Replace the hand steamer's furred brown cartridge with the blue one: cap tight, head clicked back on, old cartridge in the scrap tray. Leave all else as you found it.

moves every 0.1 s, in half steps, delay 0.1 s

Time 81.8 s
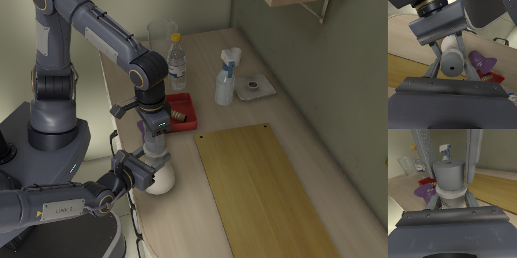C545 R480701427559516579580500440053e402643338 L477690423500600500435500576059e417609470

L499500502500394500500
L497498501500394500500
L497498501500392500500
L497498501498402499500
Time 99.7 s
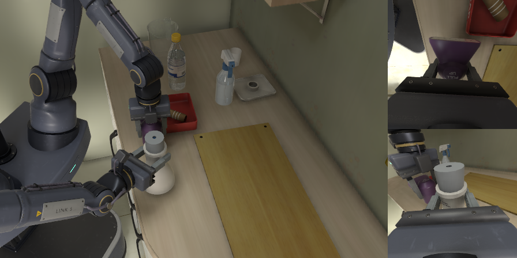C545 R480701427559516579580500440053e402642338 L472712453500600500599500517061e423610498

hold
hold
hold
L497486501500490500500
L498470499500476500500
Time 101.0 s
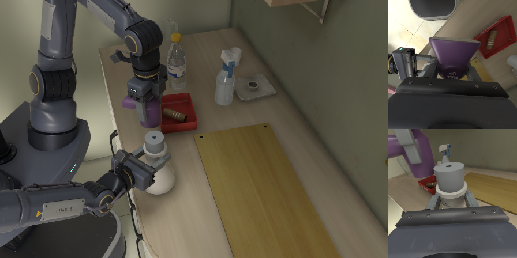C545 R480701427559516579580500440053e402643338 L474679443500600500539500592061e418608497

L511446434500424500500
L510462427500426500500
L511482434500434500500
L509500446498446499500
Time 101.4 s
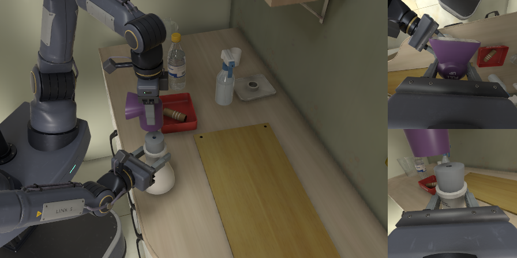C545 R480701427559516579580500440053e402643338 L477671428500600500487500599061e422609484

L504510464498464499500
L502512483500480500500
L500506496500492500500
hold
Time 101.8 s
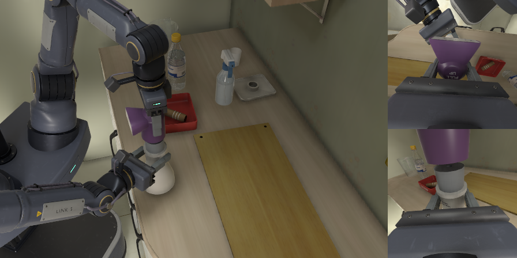C545 R480701427559516579580500440053e402643338 L478673423500600500468500595061e423609479

hold
L498502504
L499506502
L499514502
L499522502
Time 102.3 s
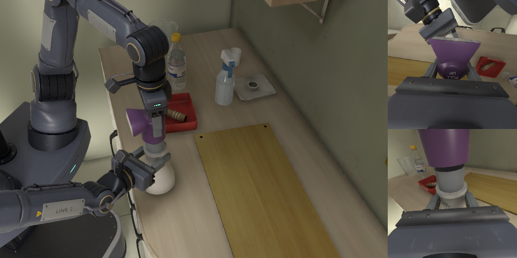C545 R480701427559516579580500440053e402643338 L478674423500600500468500595061e423609479

L498530504
L499532502
L499534502
L499532502498500499500
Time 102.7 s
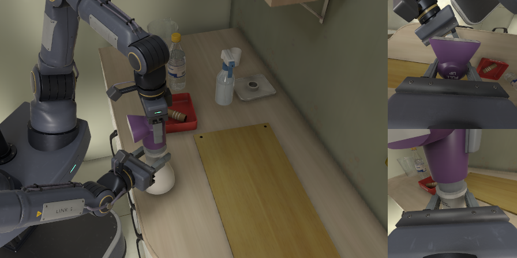C545 R480701427559516579580500440053e402643338 L478681423500600500469500595061e424610479

L499530502
L497524501
L497532501
L499540502
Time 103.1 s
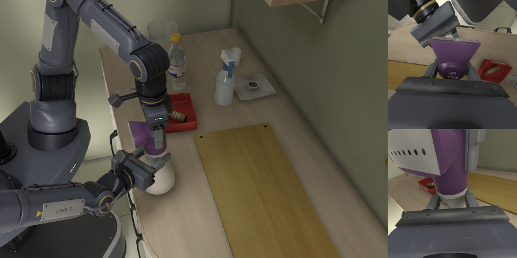C545 R480701427559516579580500440053e402643338 L478685423500600499469501595062e424610479

L499550502
L499558502
L499560502
L499556502
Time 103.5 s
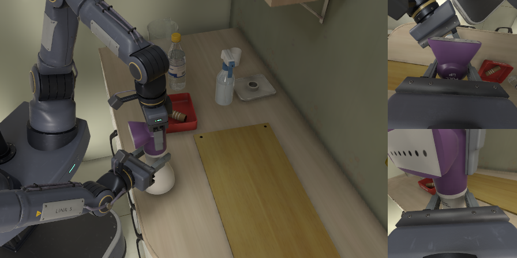C545 R480701427559516579580500440053e402643338 L478687423501600499469501595062e425610478

R500500500500500500500 L502500501
hold
hold
hold
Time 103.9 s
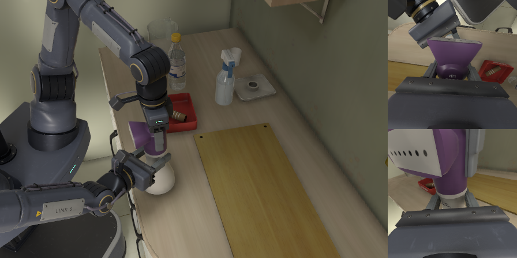C545 R481701427559516579580500440053e402643338 L478687423500600499469501595061e425610478

hold
L500498500
L500496500
L499494502
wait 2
L497498501
hold
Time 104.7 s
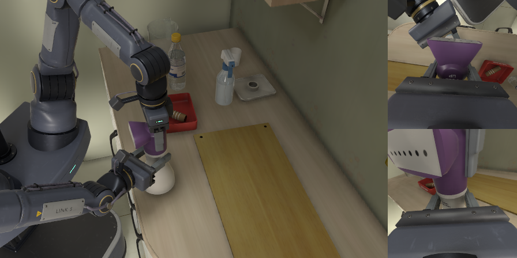C545 R481701427559516579580500440053e402643338 L478687423500600499468501595061e425610479

hold
hold
R500500500500500500531 L499498502500500500525
hold
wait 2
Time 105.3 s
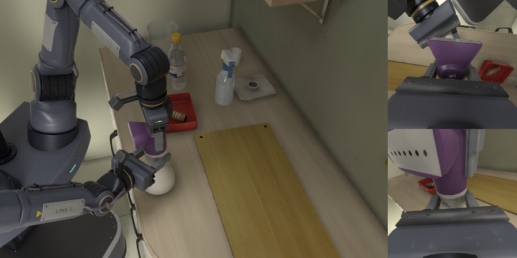C545 R480701427559516579580500440053e402643338 L478687423500600499468501595064e425610479

hold
hold
hold
hold
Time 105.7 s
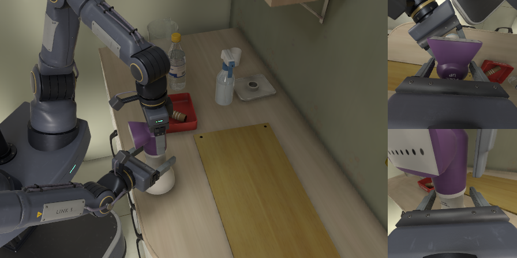C545 R481701427559516579580500440084e402643337 L478687423500600499468501595086e425610479

hold
R494500495 L498488499
R487500487 L500474500
R475498470 L499452502
R462498454 L497432501
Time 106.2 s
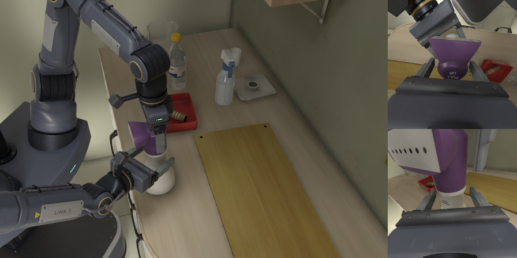C545 R479701425559516579580500440084e399642336 L478683423500600499468501595086e424610479

R455498446 L497420501
R456500445 L497420501
R464500455 L497436501
R474498471 L497456501
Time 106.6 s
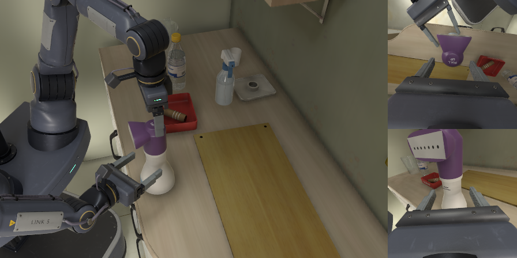C545 R470701413559516579580500440084e389637333 L478667423500600499468501595086e423609480

R487498487 L499476502
R496500496
hold
hold
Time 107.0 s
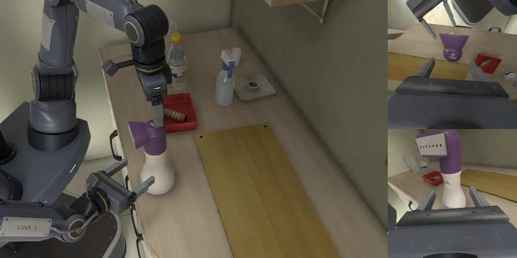C545 R468701410559516579580500440084e387636333 L478662423500600499468501595086e423609479

hold
hold
hold
hold
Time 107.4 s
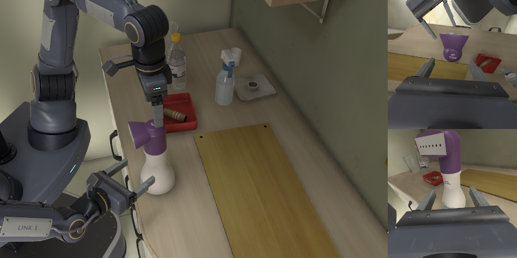C545 R468701410559516579580500440084e387636333 L478662423500600499468501595086e423609479

hold
hold
hold
hold
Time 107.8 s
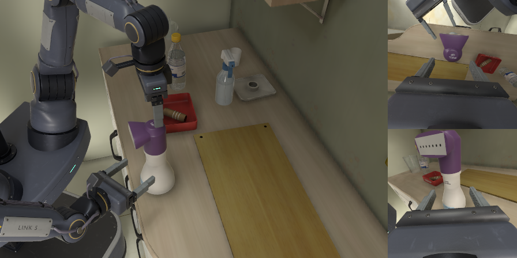C545 R468701410559516579580500440084e387636333 L478662423500600499468501595086e423609479

done
